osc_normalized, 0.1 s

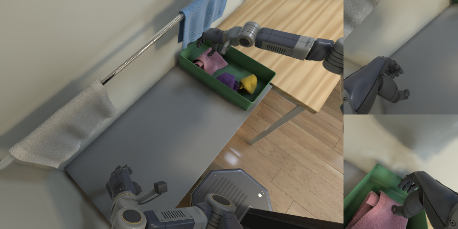R 642 -389 83, 25 5 -97, 97 -3 25, 48, tips 15 14 124, 21 77 125, 4 78 125, -13 77 122, -28 79 109. L 451 236 125, -2 -10 -99, -98 18 0, 45, tips 15 -17 124, 21 -77 125, 4 -77 125, -12 -78 122, -28 -79 109. Camera 315 171 775, 28 -28 -92, -74 -67 -3

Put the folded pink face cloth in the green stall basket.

[-0.047, 0.014, 0.053, 0.000, 0.008, -0.012, 0.06, 0.000, 0.000, 0.000, 0.000, 0.000, 0.000, 0.000, 0.000, 0.000, 0.000, 0.000, 0.000, 0.000, 0.000, 0.000, 0.000, 0.000, 0.000, 0.000, 0.000, 0.000, 0.06, 0.000, 0.000, 0.000, 0.000, 0.000, 0.000, 0.000, 0.000, 0.000, 0.000, 0.000, 0.000, 0.000, 0.000, 0.000]
